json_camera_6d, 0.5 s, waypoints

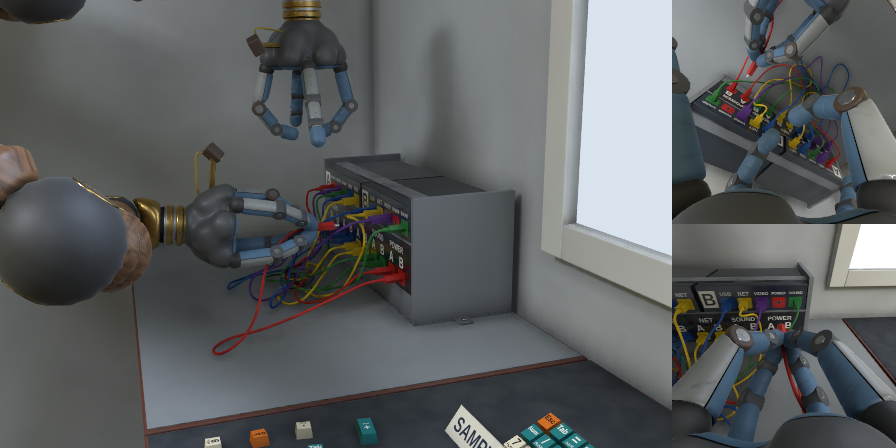R -47 7 1076, 97 3 25, 11 84 -53, 1, tips 0 -13 178, 9 0 178, -1 8 179, -10 0 178. L -47 -135 1120, 2 97 23, -99 6 -15, 22, tips 0 21 163, 144 0 159, 0 -21 162, -146 0 157. Base. Camera 1209, -3 -97 -23
{"right": {"position": [-0.047, 0.007, 1.076], "rotation": [0.224, -0.536, -0.814, 0.109, 0.844, -0.526], "gripper": 0.001, "thumb": [0.000, -0.013, 0.178], "index": [0.009, 0.000, 0.178], "middle": [-0.001, 0.008, 0.179], "ring": [-0.010, 0.000, 0.178]}, "left": {"position": [-0.047, -0.135, 1.120], "rotation": [0.162, 0.224, -0.961, -0.987, 0.060, -0.152], "gripper": 0.022, "thumb": [0.000, 0.021, 0.163], "index": [0.144, 0.000, 0.159], "middle": [0.000, -0.021, 0.162], "ring": [-0.146, 0.000, 0.157]}, "base": [0.000, 0.000, 0.000]}

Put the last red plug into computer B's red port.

{"right": {"position": [0.011, 0.008, 1.093], "rotation": [0.219, -0.536, -0.815, 0.106, 0.844, -0.526], "gripper": 0.000, "thumb": [0.000, -0.004, 0.173], "index": [-0.005, 0.000, 0.170], "middle": [0.000, -0.008, 0.169], "ring": [0.005, 0.000, 0.169]}, "left": {"position": [-0.047, -0.131, 1.120], "rotation": [0.205, 0.217, -0.954, -0.978, 0.070, -0.194], "gripper": 0.022, "thumb": [0.000, 0.020, 0.163], "index": [0.146, 0.000, 0.158], "middle": [0.000, -0.021, 0.162], "ring": [-0.146, 0.000, 0.157]}, "base": [0.000, 0.000, 0.000]}
